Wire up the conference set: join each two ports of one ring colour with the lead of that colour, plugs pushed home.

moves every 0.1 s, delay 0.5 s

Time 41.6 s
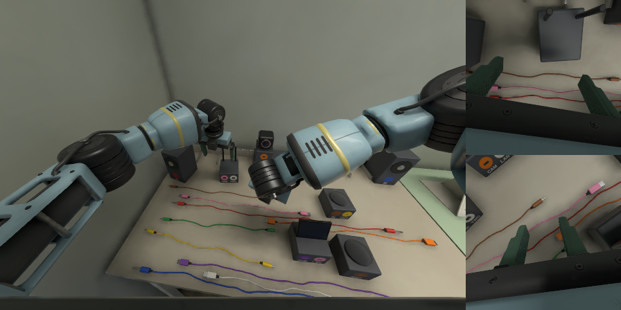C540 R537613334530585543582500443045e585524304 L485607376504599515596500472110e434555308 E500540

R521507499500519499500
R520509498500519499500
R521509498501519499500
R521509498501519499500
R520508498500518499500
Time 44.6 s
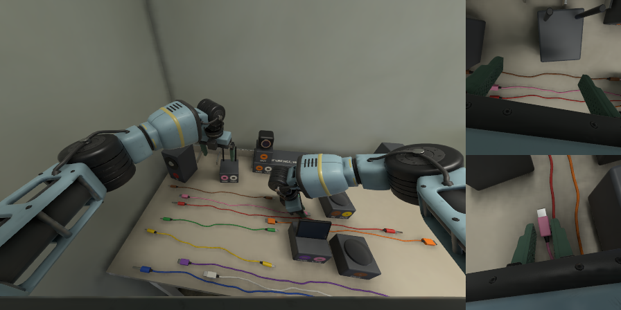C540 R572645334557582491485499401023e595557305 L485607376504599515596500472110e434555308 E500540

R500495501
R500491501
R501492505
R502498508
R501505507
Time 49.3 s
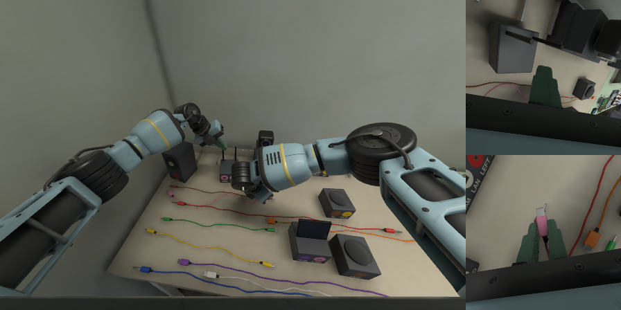C540 R533632347547582532557499418014e571549310 L492603385559579519580440500000e426566306 E500540

R472499508500481500500
R472499507500482500500
R471499506500482500500
R471499506500481501500
R471500506500481501500
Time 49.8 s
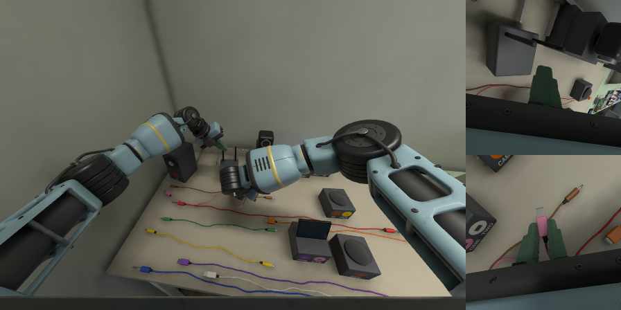C540 R516632351531582548584500446014e564547310 L492604386559578520580439500000e426566306 E500540

R471499507500481500500
R472500507500482500500e490498500
R476505509501484501500
R483510513501488501500
R490513514500493500500
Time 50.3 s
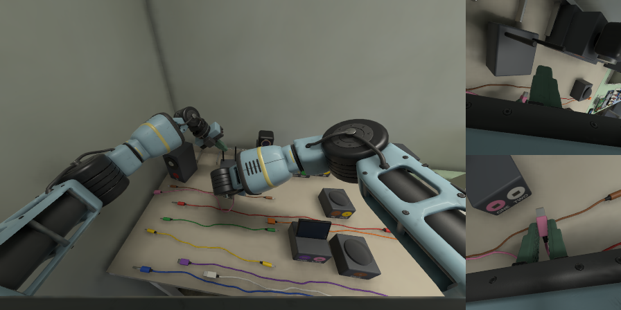C540 R500632355513582556598500478014e559548310 L492604386559578520580440500000e426566306 E500540

R496514513
R500510508
R500503503
hold
hold
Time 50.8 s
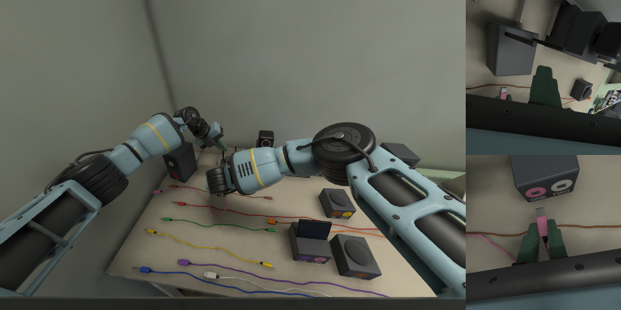C540 R490635360500582558600500500014e554550309 L492604385559578520580440500000e426566305 E500540

R501501504 L500512500
R501502508 L501523500
R501502506 L501531501
L501532501
L501534500
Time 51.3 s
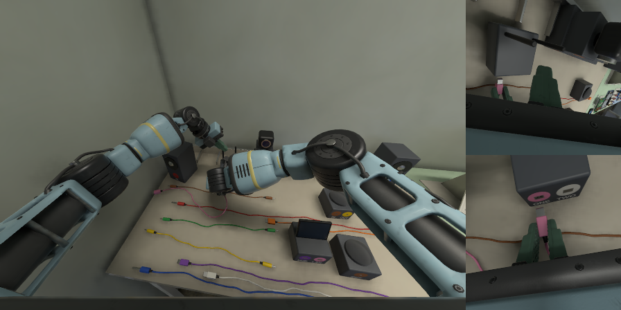C540 R490637362500582558600500500014e553553309 L492604385559578520580440500000e426566305 E500540

L501532500500501500500
L501525500
L500518500
L500513500
L500511500
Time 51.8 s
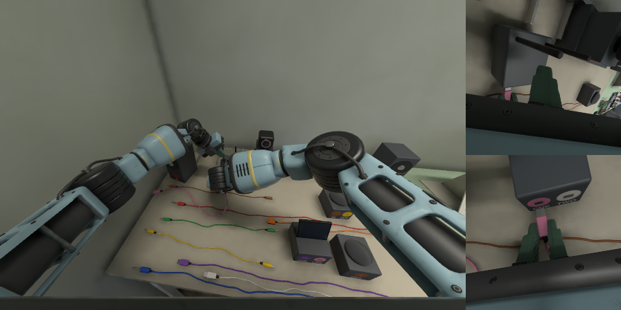C540 R491638364500582558600500500014e553554309 L493621386559578520580439500000e430573304 E500540

L500512500
hold
hold
hold
hold
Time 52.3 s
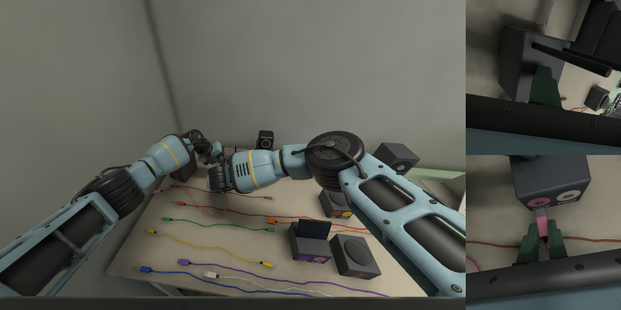C540 R491637364500582558600500500014e553554310 L493627387560577520579439499000e434576304 E500540

hold
R500499503
R500498504
hold
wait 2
R501500506 L498514498499500502500
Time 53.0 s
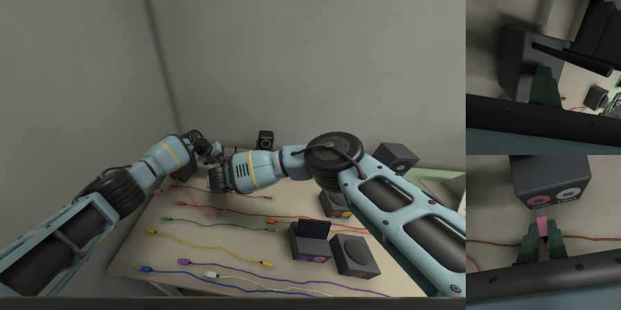C540 R491638364500582558600500500014e553554310 L493627387561577520579438499000e434576304 E500540

R501500510 L496517497498500503500
R501500511 L496519497
R500500509 L495521496
R502499511501501500500 L495522496498500503500
R503499513
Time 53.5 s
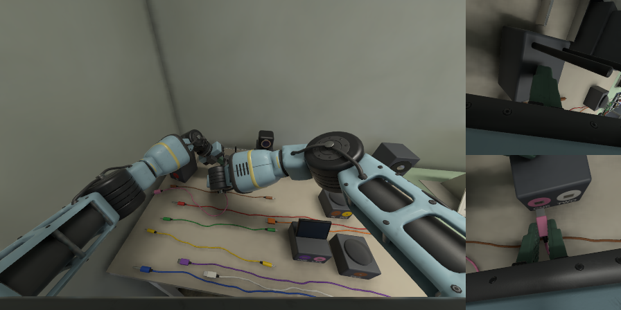C540 R491637365500582558600500500014e553554310 L493627387561577520579438499000e434576304 E500540

R504498514502501499500
R506498516503502499500
R507497518 L495522496
R507497518503502499500
L495522496497500505500
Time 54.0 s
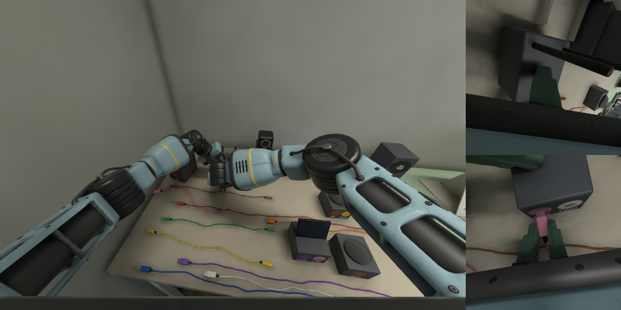C540 R491638369500582557600501500014e552555310 L493627387561576520578438499000e434576304 E500540

hold
hold
R505498511502501499500 L496517496497500503500
R502499505501500499500 L497513497
R500500502501500500500 L497512497
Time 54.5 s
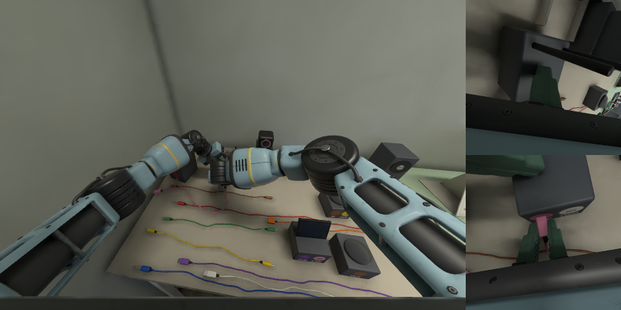C540 R491638370500582557600500499014e551556310 L493627387561576520578437499000e434576305 E500540

R499501499500500500500 L497512497498501503500
hold
hold
R499501499500499500510 L497512497499500502500
hold
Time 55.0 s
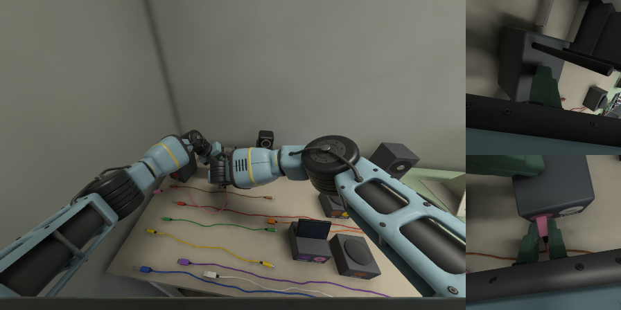C540 R491637369500582557600500500014e552556309 L493627387561577520579438500000e433576304 E500540

hold
hold
L497510497
L497500497
R499499499 L497486497
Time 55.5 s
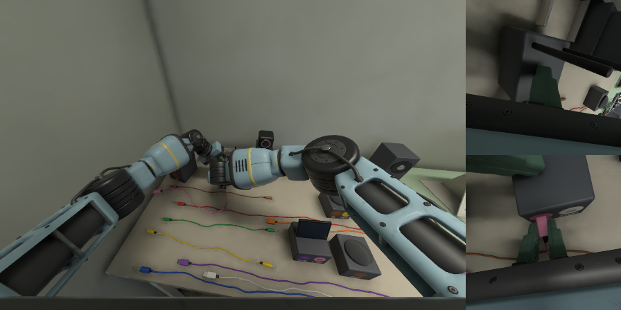C540 R490638369500582558600500500024e552556309 L493627387561577520578438499000e433576304 E500540

R499490493e501488500 L499469499
R500480487 L500458500
R501472486 L500458500
R500468487 L500461500
R500458494499501500500 L500458501
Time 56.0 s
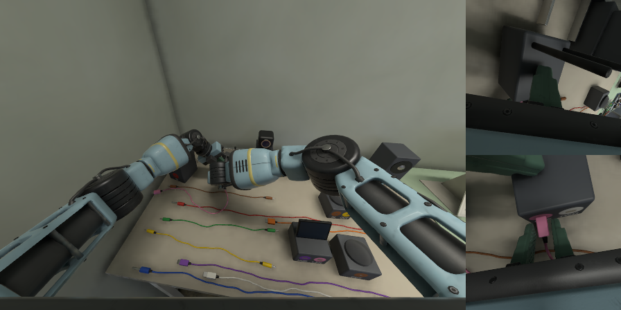C540 R490637368500582557600500501024e552555308 L492625385560578519579439500000e431575303 E500540

R500454498 L500455500
R500459499e506473498 L500453500
R500470499e503479498 L500454500
R500485500 L500463500
R500495501 L500472501
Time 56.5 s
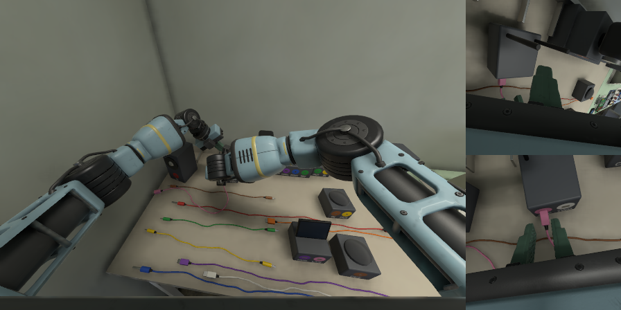C540 R490620363500582558600500500024e556542309 L492602386559578519580440500000e427565306 E500540

L500487501
L501496500
hold
hold
hold
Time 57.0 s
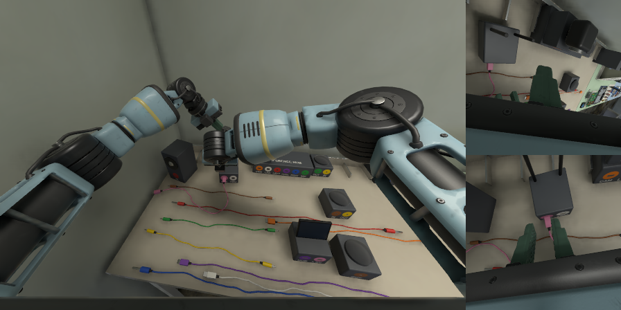C540 R490606363500582557600500500024e559533309 L492579385559578519580440500000e427553307 E500540

hold
R500502499 L500502500
R500503498 L500503500
R500503498
hold
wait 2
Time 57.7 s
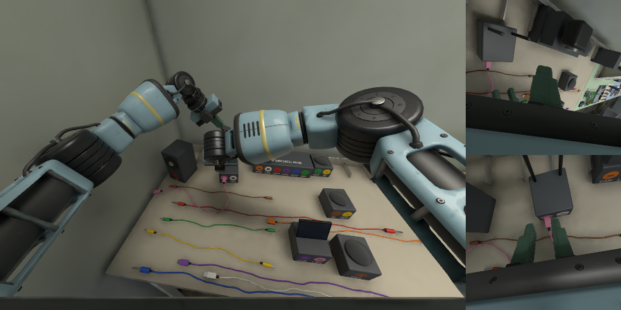C540 R490606363500582557600500500024e559533308 L492578385559578519580440500000e427552307 E500540

B500498500
B499495499
B499492498
B499488497
B498485496
B498481495
B497478495
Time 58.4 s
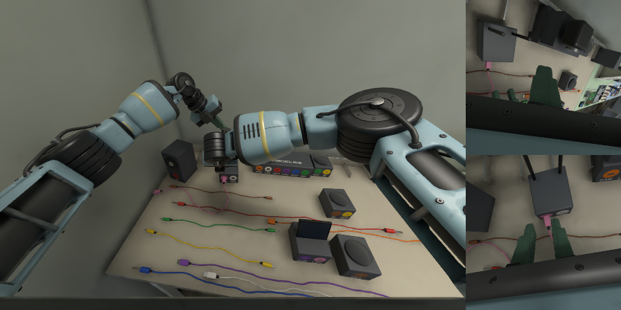C540 R491607362500582557600500500024e559533308 L492578385559578519580440500000e428553307 E500540

B497475494
B497473494
B497470493
B496468492
B495466492
